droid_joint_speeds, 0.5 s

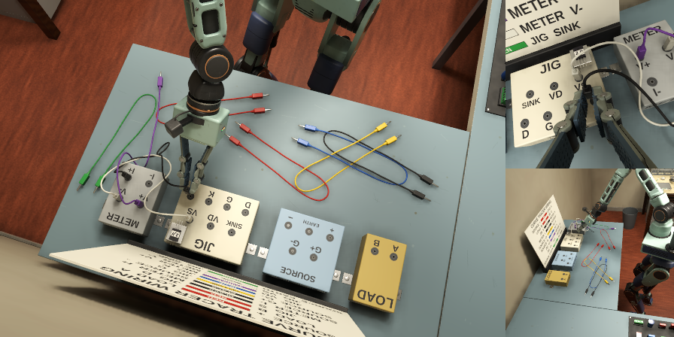R joints 21 41 31 118 30 -17 -50, 623 85 915, 62 16 -77, 25 -97 0, 11. Torso joints 389. Base. Camera 729 342 1772, -23 -18 -95, -58 81 -1

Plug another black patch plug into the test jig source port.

[0.03, 0.10, 0.03, -0.01, -0.09, -0.10, 0.02, 1.00, 0.000, 0.000, 0.000, 0.000]
